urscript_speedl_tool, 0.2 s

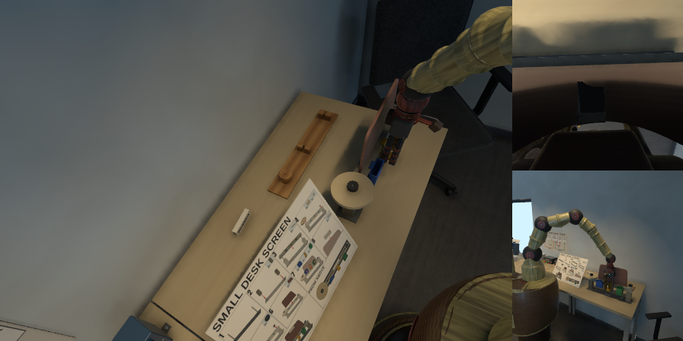R 292 840 627, -5 100 2, 52 1 85, 46. Base. Camera 929, -14 80 58, 98 18 0

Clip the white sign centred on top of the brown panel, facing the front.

speedl(in_tool([-0.072, 0.000, -0.053, 0.00, 0.00, 0.00]), a=5)
rq_move(166)
set_base([0.000, 0.000, 0.00])
